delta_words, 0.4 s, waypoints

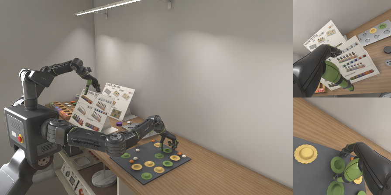R 147 609 1130, 0 100 0, 93 0 37, 62, tips 15 8 125, 24 85 126, 6 86 126, -10 40 66, -21 39 59. L -367 327 1381, 0 100 0, -60 0 -80, 96, tips 15 12 123, 21 -106 124, 4 -106 125, -13 -107 122, -28 -104 102. Base. Camera 645, 1 25 97, 100 -3 0

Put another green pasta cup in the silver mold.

R down 11 tipaway 0 close 27t500512500i500486500m500485500r500500500l500500500 L right 0 tipaway 0 B500500500
